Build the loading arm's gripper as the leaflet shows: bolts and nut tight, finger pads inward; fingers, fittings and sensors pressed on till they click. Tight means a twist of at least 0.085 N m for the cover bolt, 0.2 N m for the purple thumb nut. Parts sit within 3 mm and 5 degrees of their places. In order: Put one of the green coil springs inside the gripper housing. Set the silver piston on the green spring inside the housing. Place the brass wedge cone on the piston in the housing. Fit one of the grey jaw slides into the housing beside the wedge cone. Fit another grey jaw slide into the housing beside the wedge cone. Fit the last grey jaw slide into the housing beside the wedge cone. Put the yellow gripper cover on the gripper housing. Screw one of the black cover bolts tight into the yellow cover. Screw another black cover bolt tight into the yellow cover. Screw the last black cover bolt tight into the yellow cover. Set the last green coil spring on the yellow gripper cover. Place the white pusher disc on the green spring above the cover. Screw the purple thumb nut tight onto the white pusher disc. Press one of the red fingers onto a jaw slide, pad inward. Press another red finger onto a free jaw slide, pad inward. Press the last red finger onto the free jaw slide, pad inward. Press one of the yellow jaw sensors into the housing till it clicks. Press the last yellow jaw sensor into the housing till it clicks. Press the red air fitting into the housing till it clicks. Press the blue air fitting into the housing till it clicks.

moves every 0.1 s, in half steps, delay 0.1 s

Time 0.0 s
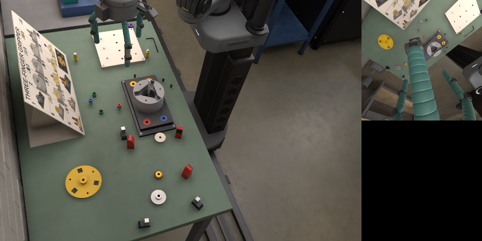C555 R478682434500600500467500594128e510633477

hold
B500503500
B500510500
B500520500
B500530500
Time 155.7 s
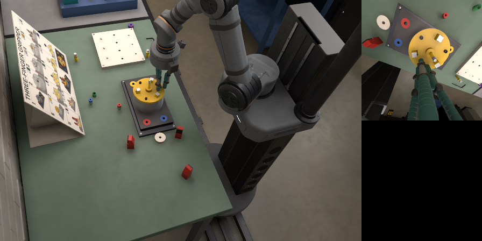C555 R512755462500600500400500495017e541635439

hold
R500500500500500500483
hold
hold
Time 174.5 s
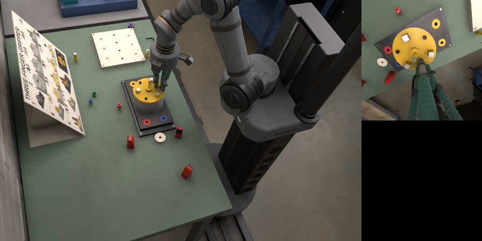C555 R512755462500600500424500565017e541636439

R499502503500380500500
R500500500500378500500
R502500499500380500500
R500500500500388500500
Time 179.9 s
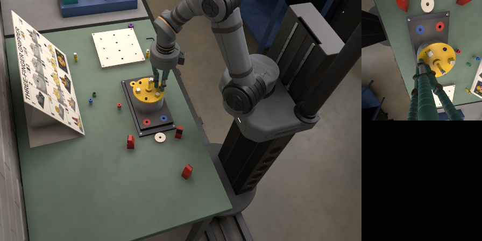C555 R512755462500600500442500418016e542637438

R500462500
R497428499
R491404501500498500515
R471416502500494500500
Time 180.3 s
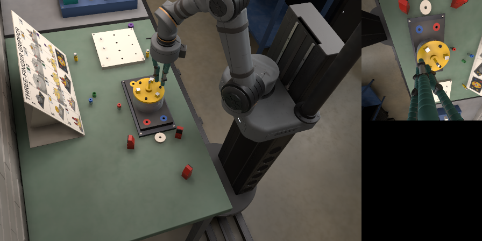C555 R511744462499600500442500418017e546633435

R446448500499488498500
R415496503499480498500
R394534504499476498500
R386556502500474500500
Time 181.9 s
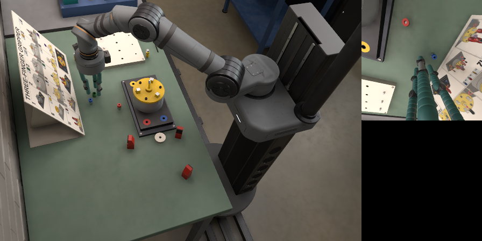C555 R448772465501600500491500400031e496669448

R498502501
hold
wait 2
R499508498
R497518499
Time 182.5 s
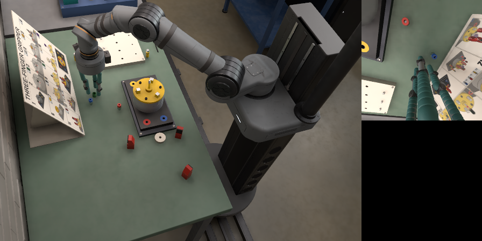C555 R447773465500600500491500400031e495670448

R497522499
R497518499
R500512500e502512496
R500504500500500500477
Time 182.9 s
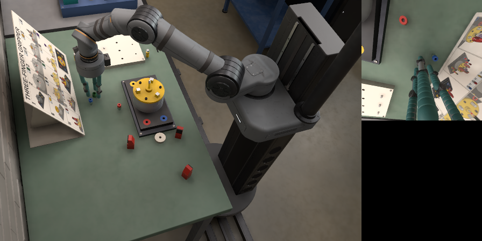C555 R447776465500600500491500400031e494672448

hold
R500502500
hold
hold
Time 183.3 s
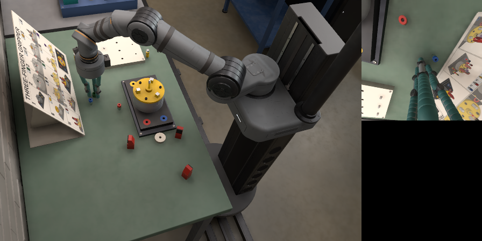C555 R447777465500600500491500400018e495673448

hold
R500496500
R500484500
R503468501
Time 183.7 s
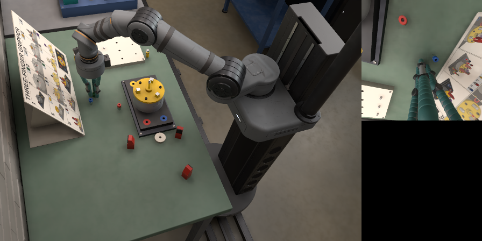C555 R447776465500600500491500400015e495672448

R515440498
R533418496
R561416493500500500500
R586426492
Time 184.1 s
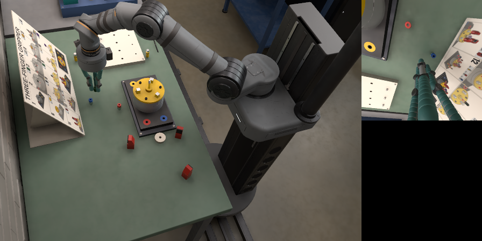C555 R450765464499600500491500400015e500664446

R600434491
R606440489
R608442488
R606444489
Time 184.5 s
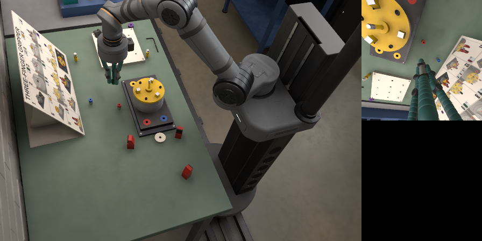C555 R470750462498600500491500400015e518647441

R604444490
R600448491
R584458491
R563474492
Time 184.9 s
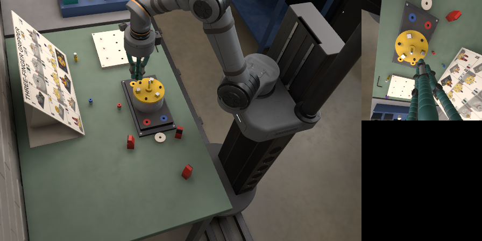C555 R494737459498600500491500400015e541633433

R537496496
R516514500
R503514501
R500506500
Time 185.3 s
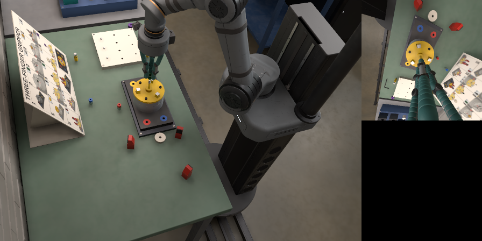C555 R501737458500600500491500400015e543632432

hold
hold
hold
R498506501
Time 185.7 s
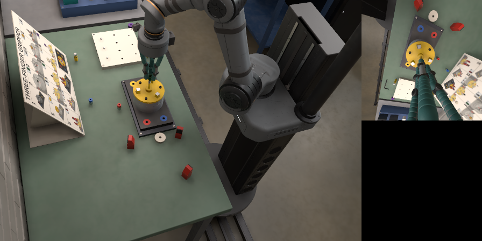C555 R501737458500600500491500400014e543632432

R498514501
R500520500
R500524500
R500536500
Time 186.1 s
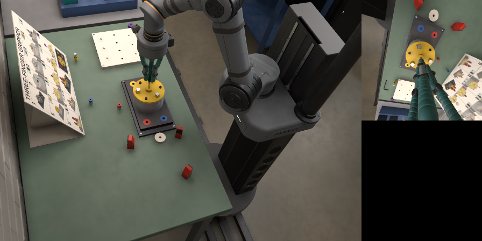C555 R501740458500600500491500400014e542632433

R500548500
R500542500
R500526500
R500510500
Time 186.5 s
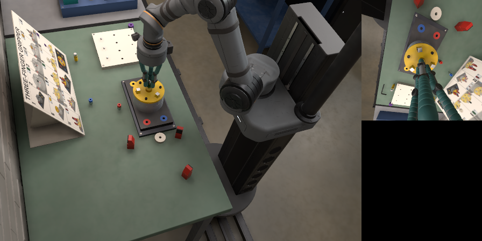C555 R501749458500600500491500400014e538636435

hold
R500502500
hold
R500502500500500500514
R500502500500500500506
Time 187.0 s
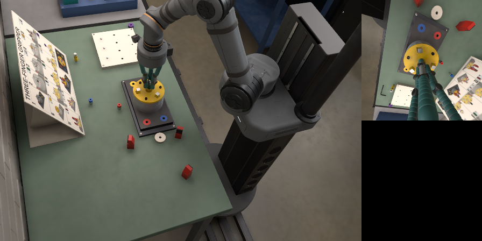C555 R501750458500600500491500400014e537636436

hold
hold
R500496500
R500482500
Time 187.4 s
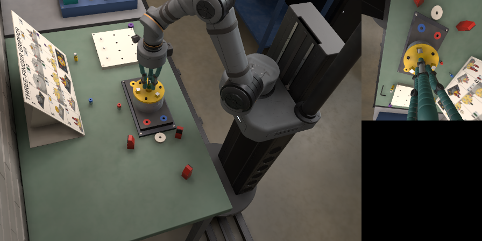C555 R501750458500600500491500400021e537636436

R500466500
R501444497500496500500
R504430491500490500537
R511450472500472500500
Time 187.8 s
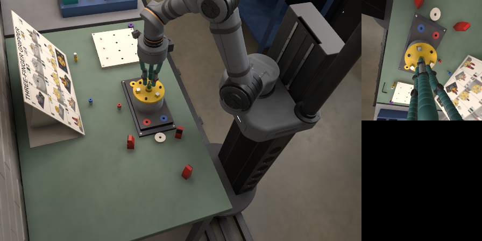C555 R501741458499600500493500400021e543632432

R517480452499448498500
R524506429499426498500
R529518417500410500500
R534524409502402499500
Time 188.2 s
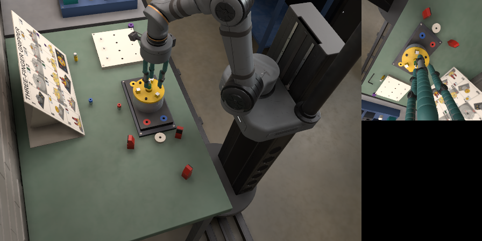C555 R505737449500600500527500404044e548630427

R535526408502402499500
R531534413499406498500
R530546418497410499500
R522574440498434501500e480526479
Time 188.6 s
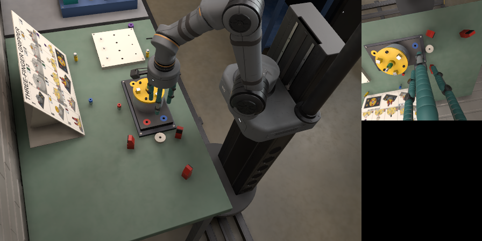C555 R511743429500600501585501447058e553629418

R514598461500458500500e446542488
R507608481500480500500e427552500
R501606495
R501580502498502501500
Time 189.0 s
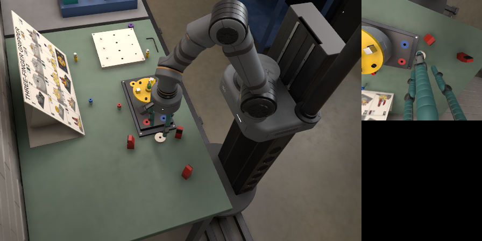C555 R515765419501600501598500481058e538641415

R501548502
R499522503
hold
hold
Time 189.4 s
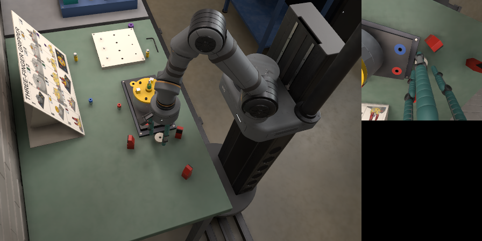C555 R515775420500600500598500481058e534646417

hold
hold
R498500501500500500489
hold
R498500501
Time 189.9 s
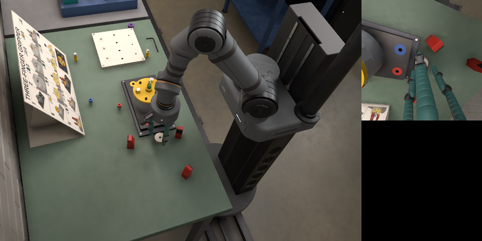C555 R515775420500600500598500480058e534645417

R498502501
R500508500
R500516500
R500518500
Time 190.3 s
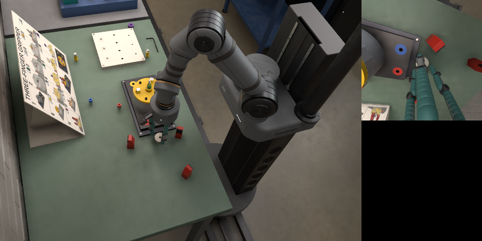C555 R515775420500600500598500480047e533646417

R500516500
R502516499
R502516499499500498490
R503516498500500496490
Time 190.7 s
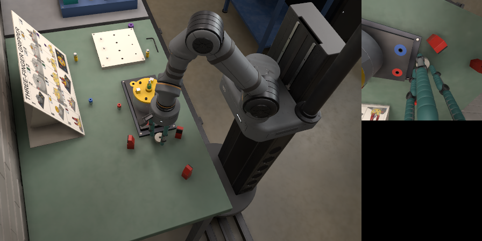C555 R514777420498600500598502480047e532647417

R504516500499500494490
R504516500499500494489
hold
hold
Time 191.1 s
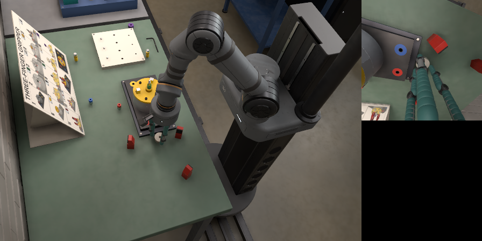C555 R514777420497600501598503481042e532647417

hold
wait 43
R504512500
R504498500
R504476502
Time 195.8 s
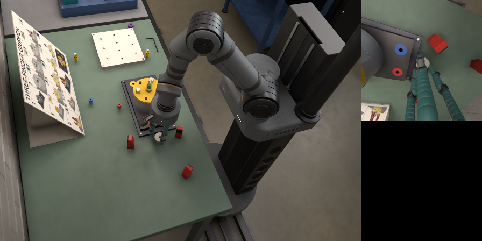C555 R514777420497600501598503481042e532647417

R493436516
R489406532
R482400558
R471406579
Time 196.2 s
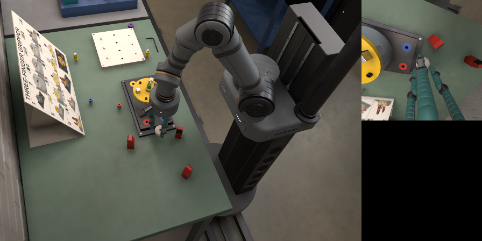C555 R513762425499600500598501481042e542635420

R466414591
R466418594
R468420593
R470426589
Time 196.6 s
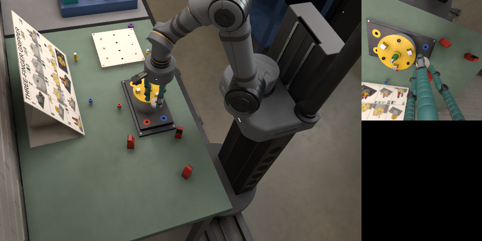C555 R506743444500600500598500480042e546630427

R475452574
R480484555
R490514530
R496528512
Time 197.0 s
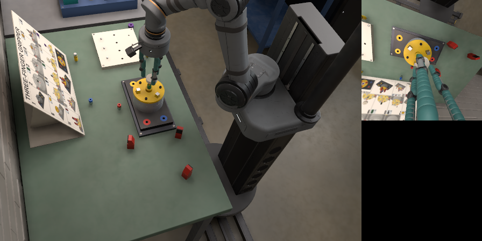C555 R502735457500600500598500480042e544630432

R499522503
hold
hold
hold
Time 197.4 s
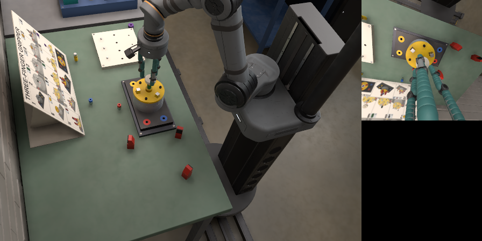C555 R501739458500600500598500480042e542631433

hold
hold
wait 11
R500508500
R500516500
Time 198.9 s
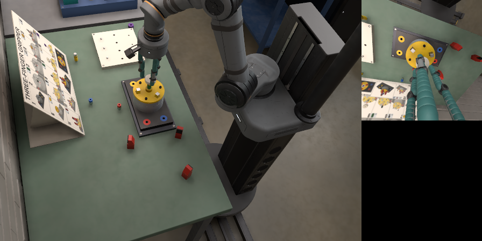C555 R501739459500600500598500480042e541631433

R500524500
R500528500
R502528499
R500526500
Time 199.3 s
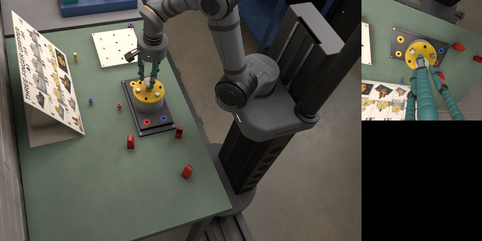C555 R501744459500600500598500480041e540632435

R500516500
hold
hold
R500498500500500500490
R498484501
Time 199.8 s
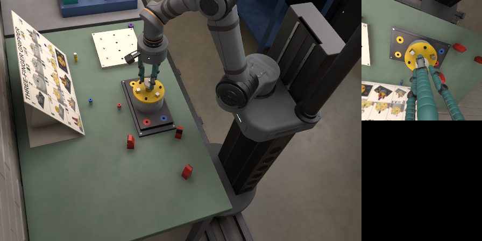C555 R501745458500600500598500480041e538633435

R498470501
R500464500
R500476500
hold
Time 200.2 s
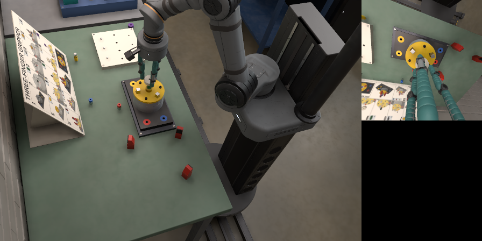C555 R501740458500600501598501480040e542631433

hold
hold
hold
R500484500
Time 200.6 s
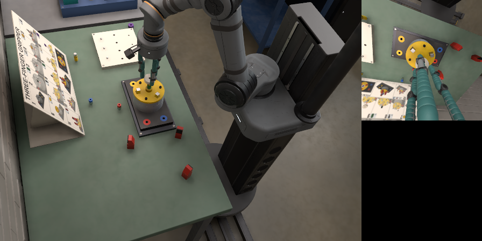C555 R501739458500600500598500480040e542631433

R496470498
R487468489499500498500
R474482476500500496500
R455514462500500493500
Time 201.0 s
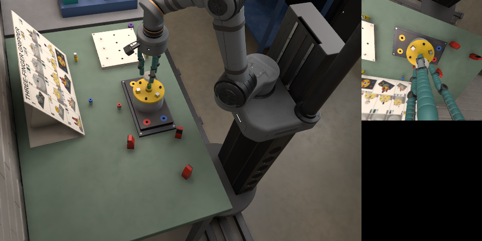C555 R500734458500600500598500480040e543630432

R439548446502500492500
R429566438502500492500e418554485
R428572436500500493500
R436584441500500493500
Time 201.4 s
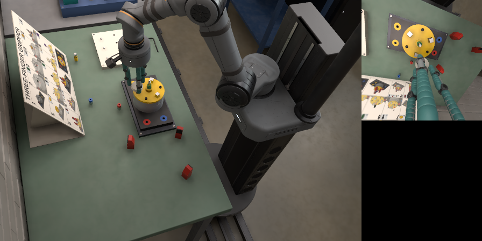C555 R488742448508600501598493480040e529637430

R445596452500500496500
R462608469
R480608482499500503500
R493590493
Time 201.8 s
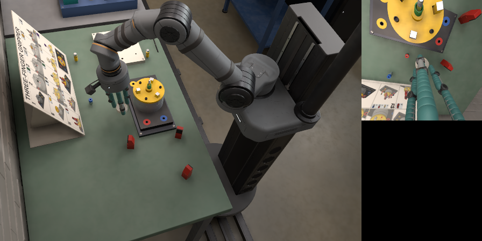C555 R476762438514599502597487480040e511652428

R499564498
R501542502
R500524500
hold
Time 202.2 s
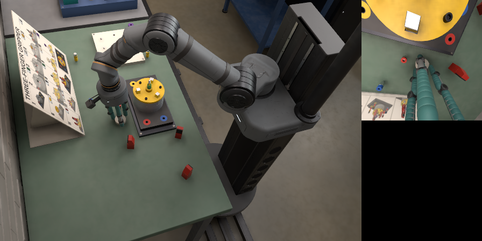C555 R475777437513599502597488480040e506661428

hold
R500504500500500500514
R500504500500500500511
hold
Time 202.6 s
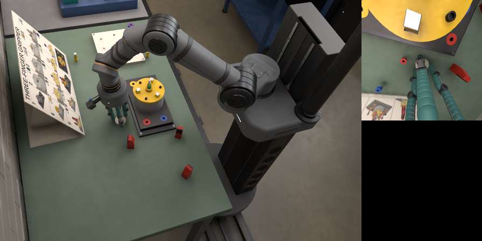C555 R475778437512599501597488480040e506662428

hold
R500498500
R500484500
R500472500499500503506
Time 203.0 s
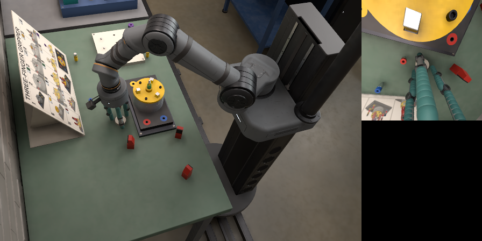C555 R475778436512599501597488480051e506662428

R503468501498500513500
R503474501496500521500
R503494501498500515500
R500514500500500507500
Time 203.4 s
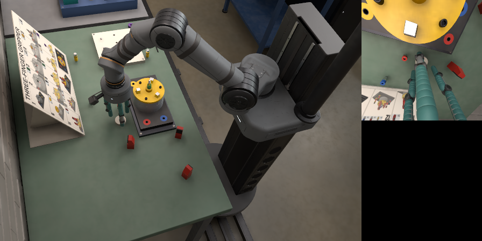C555 R475772436503600500598497480057e512656428

R500518500
R500510500
hold
hold
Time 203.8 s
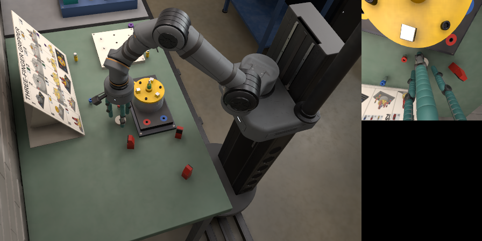C555 R476775437500600500598500480057e513656428

hold
R500508500
R502516499
R502520499
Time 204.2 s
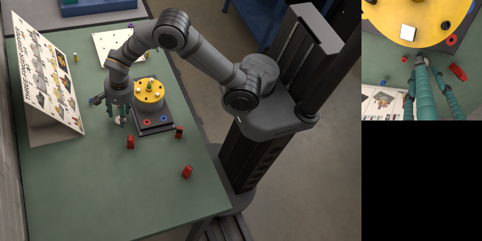C555 R476775437500600500598500480057e513657428

R500518500
R500510500
R500504500500500500475
hold
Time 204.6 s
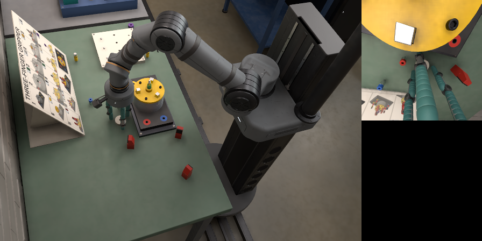C555 R476779436500600500598500480057e511659428

hold
hold
hold
hold
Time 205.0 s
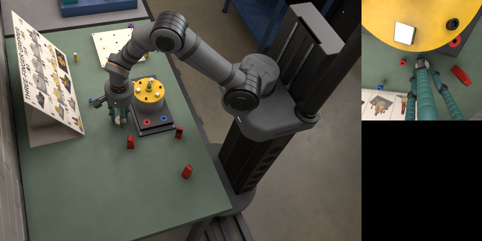C555 R476779436500600500598500480041e511659428

R500498500
R500482500
R500462500500500500490
R500426500
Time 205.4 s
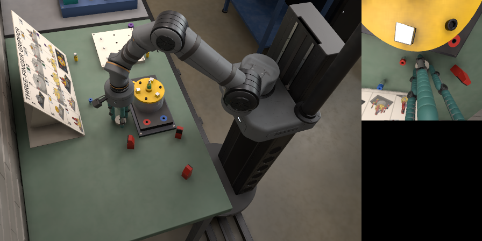C555 R476777436500600500598500480040e512658428

R503396501
R510380508
R521380520
R541394540
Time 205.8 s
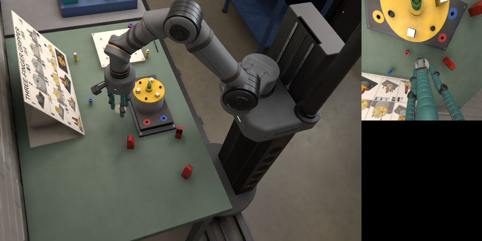C555 R477757437499600500598501481040e521645426

R562410558
R579430571
R583448574
R572474564
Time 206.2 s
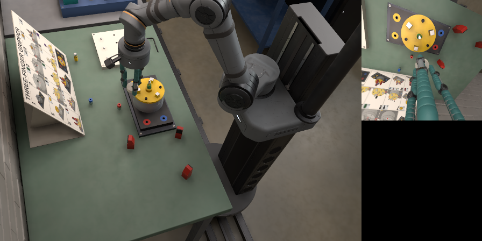C555 R491736450499600500598501480040e540631430

R554500549
R531522528
R513532513
R502524503
